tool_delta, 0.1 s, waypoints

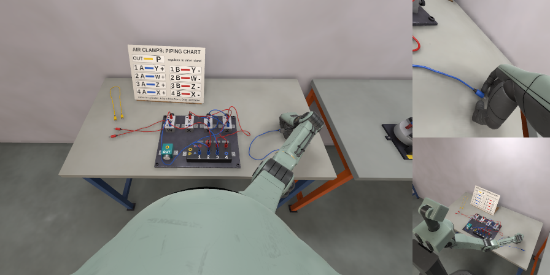R 417 809 586, 11 99 0, -6 0 100, 13, tips 22 33 129, 23 79 130, 8 52 89, -13 49 79. Base. Head 0 56. Camera 811, 0 83 56, 100 0 0

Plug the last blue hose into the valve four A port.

R499500494500500500501t500500500i500500500m500500500r500500500 B500500500 E499500
